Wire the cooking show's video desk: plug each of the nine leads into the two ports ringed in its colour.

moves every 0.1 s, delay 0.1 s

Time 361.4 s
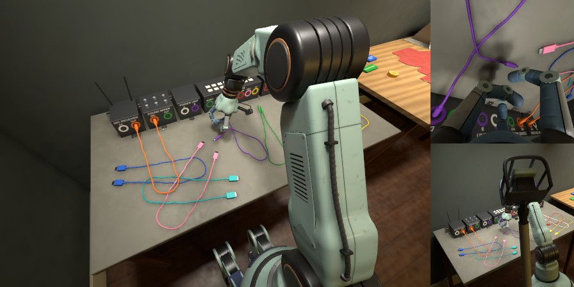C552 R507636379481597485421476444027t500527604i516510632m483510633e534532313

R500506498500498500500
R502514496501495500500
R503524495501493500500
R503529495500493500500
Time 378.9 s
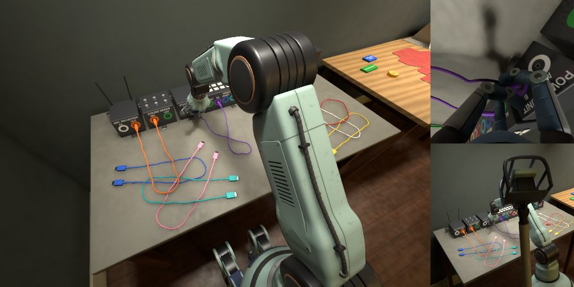C552 R482639400490596525463473589014t500529602i508498629m492498629e521537314

R498500504505500503500
R498500504506500503500
R497499506505500502500
R497500507504500502500
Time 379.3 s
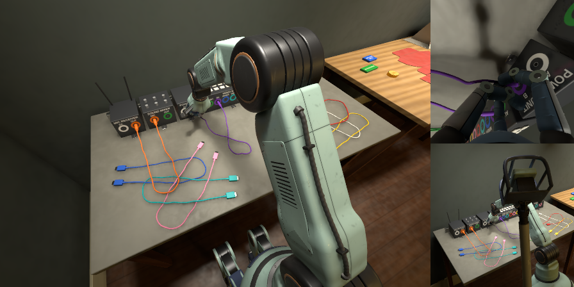C552 R481639401486594532464465586014t500529601i508497628m492497628e522535313

R496500508503500501500
R495500510
R495500511
R496500509
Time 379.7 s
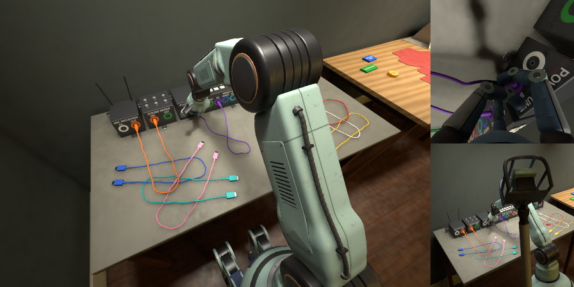C552 R480639403485593535464462585016t500528602i508494626m492494626e522536313

R498500505
R500500501
R501500497
R502500495
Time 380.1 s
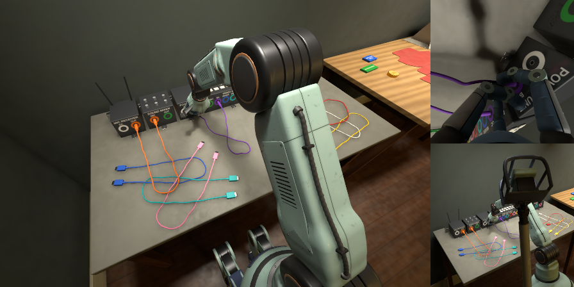C552 R481639402485592535465462585015t500529601i508496628m492495627e522535312

R502500496
hold
hold
R500500500
Rt500489514i501505503m499505503
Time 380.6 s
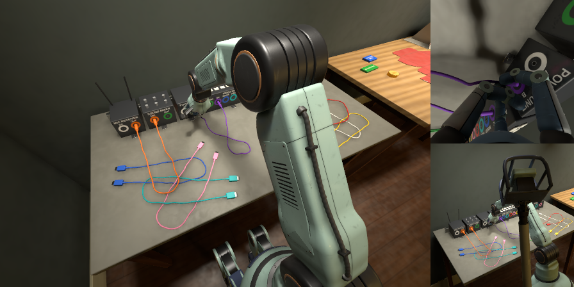C552 R481639401485592535464462585013t500529602i508499629m492499629e522534312

Rt500463528i512511504m490513504
R499500501t500458527i513513504m488515504
Ri513513503m488513503
R500501500t500475509i504505501m495505501
